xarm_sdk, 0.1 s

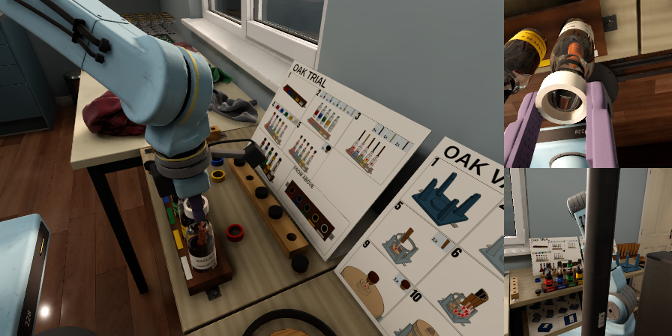R 509 -145 177, 8 0 -100, 2 -100 0, 35. Base. Camera 460 -444 477, 33 73 -60, 91 -41 1
arm.set_servo_cartesian([509.1, -144.8, 177.0, 179.8, -4.4, 0.9])
arm.set_gripper_position(410)
base.move(0.0, 0.0, 0.0)

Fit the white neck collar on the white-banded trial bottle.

arm.set_servo_cartesian([509.1, -144.8, 172.0, 179.7, -4.4, 0.9])
arm.set_gripper_position(0)
base.move(0.0, 0.1, 0.0)
